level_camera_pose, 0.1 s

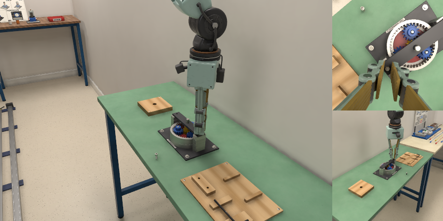R 115 473 769, 0 100 0, 28 0 96, 16. Base. Camera 575, 0 47 88, 100 0 0
R529618442500600500528500596016 B500500500

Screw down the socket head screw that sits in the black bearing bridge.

R529618442500600500492500600016
